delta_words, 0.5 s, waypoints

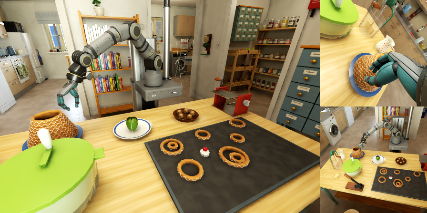R -394 262 580, 8 100 6, -75 10 -65, 20, tips 13 23 104, 17 56 105, 4 56 105. Base. Camera 433, 0 41 91, 100 1 0

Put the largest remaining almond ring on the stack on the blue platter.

R right 201 down 15 near 31 ccw 24 open 1t499501500i500500500m500500500 B500500500
